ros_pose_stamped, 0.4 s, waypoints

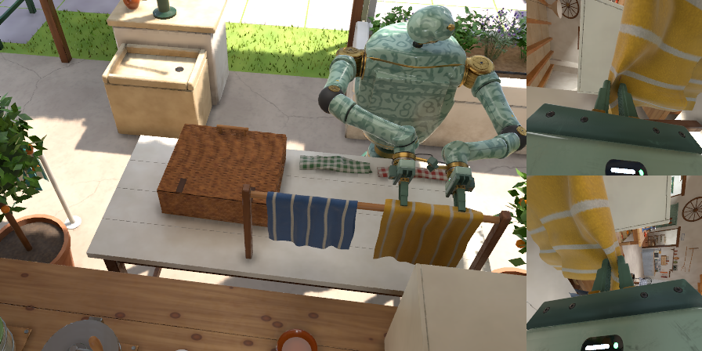R 717 -61 349, 91 1 -41, 41 -2 91, 14. L 716 108 344, 98 -1 -18, -18 -1 -98, 15. Base. Camera 1700 -347 1474, -68 -10 -73, -14 99 0
right_pose: {position: {x: 0.7166, y: -0.0614, z: 0.3490}, orientation: {x: 0.597, y: 0.592, z: 0.389, w: 0.377}}
right_gripper: {position: 0.0138}
left_pose: {position: {x: 0.7157, y: 0.1079, z: 0.3439}, orientation: {x: -0.544, y: 0.541, z: -0.458, w: 0.449}}
left_gripper: {position: 0.0152}
base: {forward: 0.0000, left: 0.0000, turn_left: 0.000}

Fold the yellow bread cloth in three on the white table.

right_pose: {position: {x: 0.7178, y: -0.0620, z: 0.3477}, orientation: {x: 0.598, y: 0.590, z: 0.390, w: 0.378}}
right_gripper: {position: 0.0087}
left_pose: {position: {x: 0.7169, y: 0.1082, z: 0.3435}, orientation: {x: -0.544, y: 0.541, z: -0.458, w: 0.449}}
left_gripper: {position: 0.0098}
